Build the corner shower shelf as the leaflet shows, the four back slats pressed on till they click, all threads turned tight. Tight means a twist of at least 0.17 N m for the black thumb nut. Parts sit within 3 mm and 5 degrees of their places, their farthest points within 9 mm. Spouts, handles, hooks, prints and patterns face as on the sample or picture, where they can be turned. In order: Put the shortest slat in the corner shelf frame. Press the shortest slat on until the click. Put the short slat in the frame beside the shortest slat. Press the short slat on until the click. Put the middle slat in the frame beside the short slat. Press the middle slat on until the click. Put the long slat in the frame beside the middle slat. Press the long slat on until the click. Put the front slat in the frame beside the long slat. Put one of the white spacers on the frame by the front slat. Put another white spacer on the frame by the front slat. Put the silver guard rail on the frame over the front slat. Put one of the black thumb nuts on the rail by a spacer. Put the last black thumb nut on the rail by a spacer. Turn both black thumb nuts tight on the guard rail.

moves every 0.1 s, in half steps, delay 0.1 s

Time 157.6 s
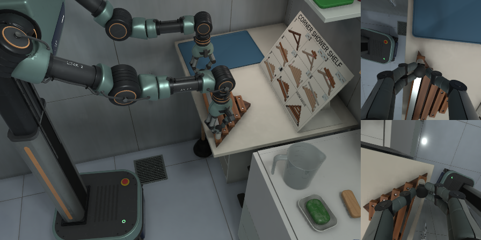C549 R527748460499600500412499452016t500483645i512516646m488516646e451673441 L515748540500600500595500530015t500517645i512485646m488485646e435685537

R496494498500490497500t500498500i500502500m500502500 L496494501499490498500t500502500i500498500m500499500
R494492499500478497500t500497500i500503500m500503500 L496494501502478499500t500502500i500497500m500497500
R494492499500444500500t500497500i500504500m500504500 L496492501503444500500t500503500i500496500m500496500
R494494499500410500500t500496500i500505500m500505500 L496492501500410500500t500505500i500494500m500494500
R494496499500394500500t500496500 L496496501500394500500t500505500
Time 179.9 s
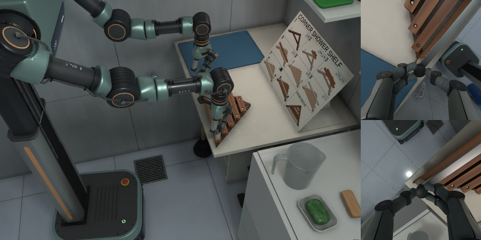C549 R526749460500600501557499582013t500485644i512514645m488515645e449676441 L514748539500600500418500443014t500516644i512484646m488485646e434685537

L496500498500504500500
hold
R497496500500508500500 L497500500498506501500
R496496501500544500500 L497500500500536500500
R496496501500584500500 L497500500500568500500
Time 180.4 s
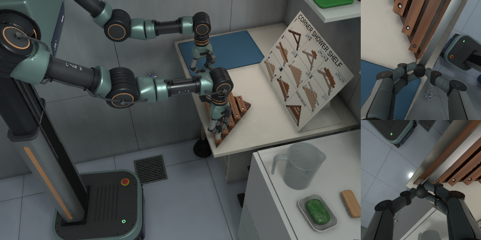C549 R526749460500600501565499576013t500485644i512514645m488515645e449676441 L514748539500600499413500451014t500516644i512484646m488485646e434685537

R496498501500604503500 L497500500500586500500
R496498501501610502500 L497500500500590500500
R496496501500610500500 L497500500500590500500
R496496501500612500500 L497500500500592500500
R496496501500610500500 L497500500501590502500
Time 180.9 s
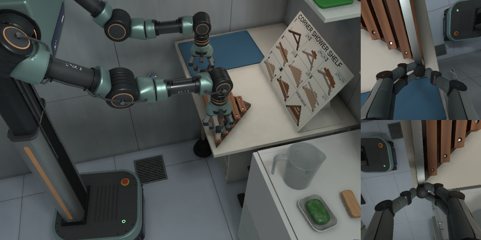C549 R525749460501600500600500491013t500485644i512514645m488515645e448676441 L514748540500600500404500527014t500516644i512484646m488485646e434685537

R496496501500610500500 L497500500501590502500
R498496501501610502500 L496500498500590500500
R498496501501604502500 L494500499500584500500
R497496500500566500500 L494500499500554500500
hold
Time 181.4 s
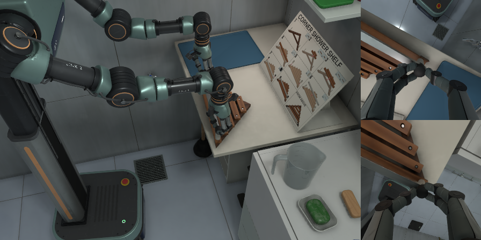C549 R526749460500600500550500414013t500485644i512514645m488515645e449675441 L514748540500600500449500586014t500516644i512484646m488485646e434685537

hold
hold
R497496500502544499500 L497500500501544502500
R498496501502588499500 L497498500501588502500
R498496501501606502500 L497498500500608500500
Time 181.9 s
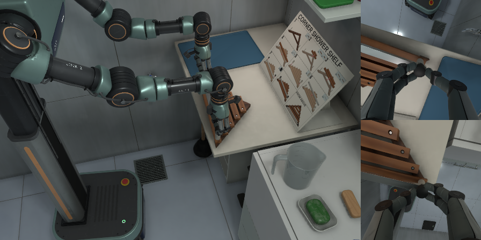C549 R526749460501600500527499404013t500485644i512514645m488515645e449675441 L514748540500600500472500596014t500516644i512484646m488485646e434685537

R499496498501608502500 L497500500500610500500
R499496498502610499500 L500500500500610500500t500475487i500521491m500519492
R497496500502602499500i500481492 L500498500500602500500t500472485i500524489m500521491
R497496500500564500500 L498498501502564499500
L497498500502526499500
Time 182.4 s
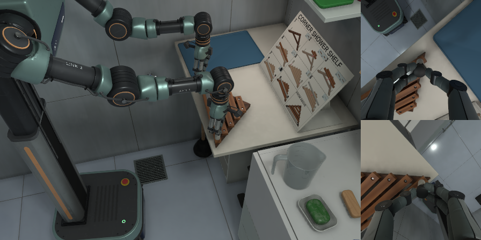C549 R526749460500600500439500421013t500485644i512514645m488515645e450674441 L515749540499600500561501579014t500516644i512484646m488486646e435685537

L497498500
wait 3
Rt500515494i500490497m500488496 Lt500485493i500513495m500510496
Rt500501500i500499500m500499500 Lt500501500i500501500m500501500
Rt500499500i500501500m500501500 Lt500502500i500499500m500499500
Rt500498500i500503500m500502500 Lt500502500i500498500m500497500
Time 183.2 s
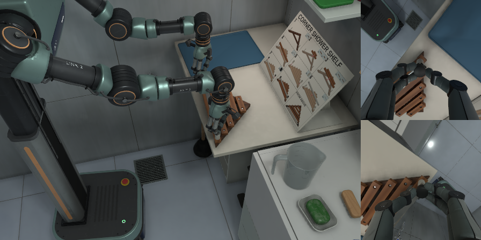C549 R526749460499600499436499423016t500483645i512515646m488517646e450674441 L515749540500600500565500576017t500518645i512483646m488486646e435685537

Rt500497499i500503499m500503499 Lt500503500i500497500m500496500
Ri500504500m500503500 Lt500504500i500495500m500493500
Rt500497500i500503500m500503500 Lt500505500i500495500m500492500
Rt500499500i500502500 Li500497500m500494500
Lm500497500
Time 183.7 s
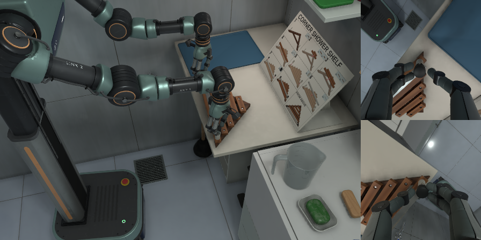C549 R526749460500600500435499424024t500479644i512519646m488521645e450674441 L515749540500600501565500576029t500524645i512477646m488477646e435685537

Rt500498500i500502500 Lt500501501
R496496498500496500500t500497501i500503501m500501501 L497496500500496500500m500500501
R497492500500486500500m500502501 L497492500500486500500
R496490501500460500500t500498501 L497490500500460500500
R496492501502424499500 L497492500500426500500
R494496499502400499500t500499500i500501500 L494494499500404500500
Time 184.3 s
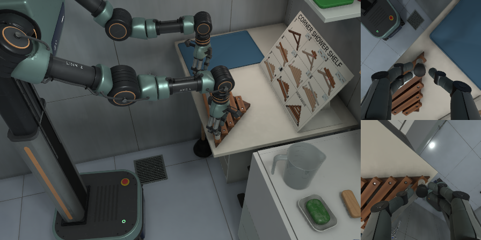C549 R526748461500600500452499412029t500476645i512522646m488523646e450675441 L514748540499600500548500588031t500525646i512477646m488476647e435685537

R494496499500388500500 L496496501500394500500
R494496499500386500500 L494498499500392500500
R494496499500388500500 L497498500500392500500
R493498498500388500500 L496498498500392500500
R496498498500390500500 L496498498502392499500
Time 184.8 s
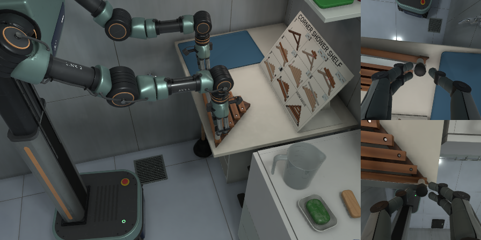C549 R526747460500600500548500413030t500476645i512523646m488523646e449676441 L514748540499600500456500590031t500525646i512477646m488476647e434685537

R496498498500388500500 L496498498500392500500
R496496498500388500500 L496498498500394500500
R495498496500390500500 L496496498500394500500
R498498497500390500500 L496498498500394500500
R498498497500390500500 L498498497500394500500
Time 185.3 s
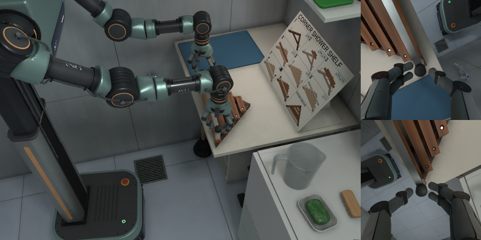C549 R525748460500600500600500495030t500476645i512523646m488523646e449676441 L514747540499600500401500513031t500525646i512477646m488476647e434685537

R498496497500388500500 L499498498500392500500
R498498497500390500500 L499496498502394499500
R498498497500388500500 L499496498502394499500
R499496498500390500500 L498498497500394500500
R499496498500390500500 L499498498500392500500
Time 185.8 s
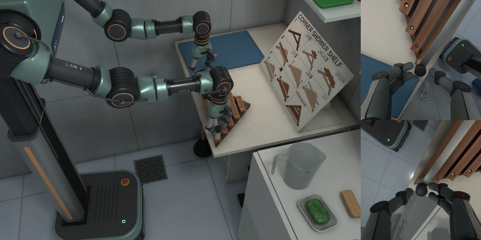C549 R526748460500600500557500582030t500476645i512523646m488523646e449676441 L514747539500600500433500425031t500525646i512477646m488476647e434685537

R499498498500388500500 L499498498500392500500
R499498498500390500500 L499498498500396500500
R499496498500388500500 L499498498500394500500
R497496500500388500500 L500496500500392500500
R497498500500390500500 L498496501500394500500
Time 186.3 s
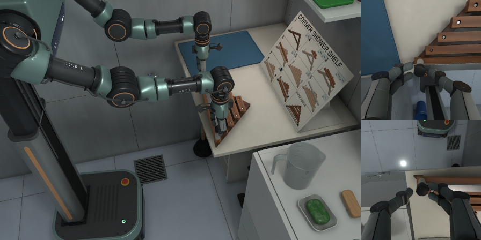C549 R526747459500600500460500592030t500476645i512523646m488523646e449675441 L514748539500600500525500403031t500525646i512477646m488476647e434685537

R498498501500388500500 L498498501502392499500
R498496501500390500500 L498498501502392499500
R497498502500390500500 L497498500500394500500
R496498501500412500500 L498498501500416500500
R497498500500450500500 L498498501500452500500
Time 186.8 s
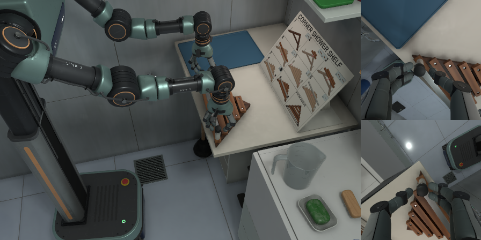C549 R526748460500600500401500517030t500476645i512523646m488523646e450674441 L515748539500600500593500464031t500525646i512477646m488476647e434685537

R497498500500482500500 L497498500500482500500
hold
hold
R496496498
hold
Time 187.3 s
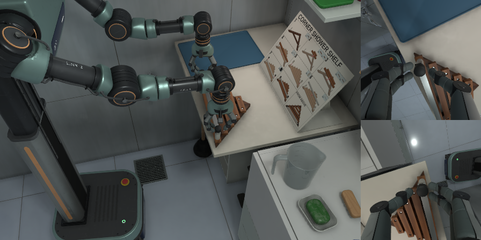C549 R526748460500600500400500503030t500476645i512523646m488523646e450674441 L515748539500600500597500478031t500525646i512477646m488476647e435685537

hold
R496500498t500508500i500492500m500492500 L497498500500502500500t500491500i500508501m500509500
R494502499500502500500t500512500i500488500m500488500 L497500500t500488500i500511501m500513500
Rt500507500i500495500m500495500 L497500500500502500500t500491499i500508500m500509499
R496498498500504500500t500506497i500495498m500495498 L497498500500504500500t500492497i500506498m500507498
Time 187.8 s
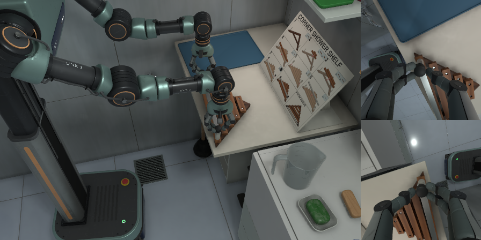C549 R526748460499600500400500504017t500482646i512517647m488517647e450674441 L515748539500600500597500477017t500518646i512483648m488484648e435685537

R496498498500506500500t500517491i500488494m500487494 L497498500500506500500t500481490i500514493m500514493
R496498498500514500500t500527485i500480490m500479490 L497498500500514500500t500472485i500521490m500521490
R496498498500546500500t500527485i500480491m500478490 L497498500499548498500t500472485i500521490m500521490
R496496498500578497500t500527486i500479491m500477490 L496498498499584498500t500472484i500522490m500521490
R496496498500596497500 L496498498502600499500
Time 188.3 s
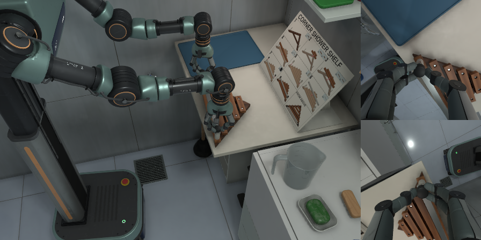C549 R526749460500600500406500535013t500485644i512514645m488516646e450675441 L515749539500600500584500445013t500515645i512484646m488486646e434685537

R496498498500598500500 L496498498502604499500
R498496497500598500500m500476490 L495498496500604500500i500523489
R498496497500592500500 L494498499500598500500
R496498498500562500500 L494498499500564500500
Li500526488m500515493
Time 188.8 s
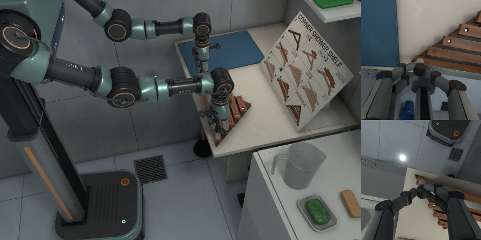C549 R526749459499600501459499591012t500485644i512512645m488517646e450675440 L514749539500600500516500401011t500515644i512482646m488491644e434685536

Ri500484493m500474489 Lm500511495
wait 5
L499494498
hold
Li500527488m500509496
hold
Rt500514494i500493497m500486495 Lt500486494i500514495m500505498
Rt500499500i500499500m500499500 Lt500501500i500501500m500501500
Rt500499500i500501500m500501500 Lt500502500i500499500m500499500
Rt500498500i500503500m500503500 Lt500503500i500498500m500497500
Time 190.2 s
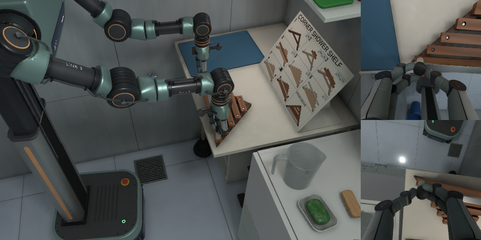C549 R526749460500600501460499592015t500483645i512511645m488518646e449675440 L514749539500600500515500401013t500516645i512481646m488491644e434685536

Rt500498500i500504500m500504500 Lt500503500i500497500m500496500
Rt500495500i500509500m500505500 L497498500500502500500t500505500i500495500m500490501
Rt500494500i500511501m500505500 L497498500t500505501i500495500m500487502
Rt500496500i500511501m500505500 Lt500504501m500486502
Ri500505501 Li500501500m500493501
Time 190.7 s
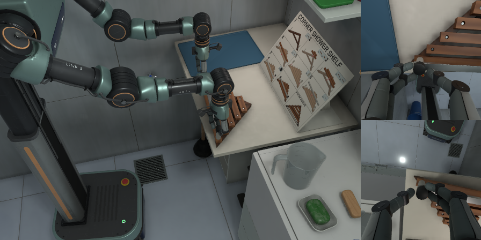C549 R526749459500600500461499592027t500477645i512521645m488523646e450675440 L514749539500600500514500401027t500522645i512475647m488480646e434685536

Rt500499501m500503501 Lt500502500m500498500
R496494498500496500500i500499501 L497496500500494500500m500501500
R496492498500486500500 L497492500500486500500
R497490500499464498500m500499500 L497490500500464500500
R498492501499434498500m500498500 L497492500500434500500
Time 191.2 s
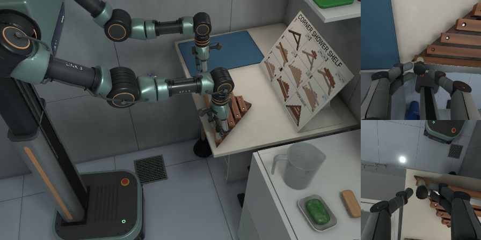C549 R526748459499600500454499589032t500475646i512523647m488526647e449675441 L514748539500600500521500402031t500524645i512477646m488476646e434685536

R498494501500414500500 L498494501500414500500
R498496501500408500500m500498500 L500496500500408500500
R497496500500428500500 L500498500500426500500
R497498500500458500500 L497498500500458500500
L497498500
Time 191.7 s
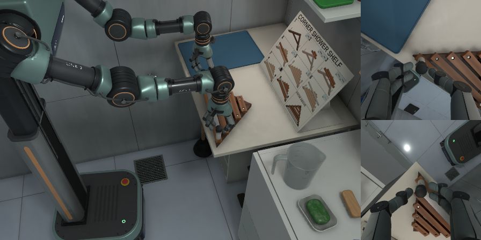C549 R526747460500600500409500540031t500475646i512523647m488524647e450675441 L515747539500600500578500438031t500524645i512477646m488477646e434685537

hold
R496498498500500500500
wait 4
L497498500
hold
hold
R497498500 L498498501
R500498500 L501500502
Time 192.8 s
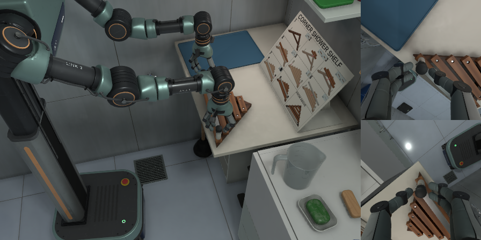C549 R526748460500600500407500537031t500475646i512523647m488524647e450674441 L515748539500600500580500440031t500524645i512477646m488477646e435685537

R501496502 L503498500
R500496500 L503498500
L503498500
hold
hold
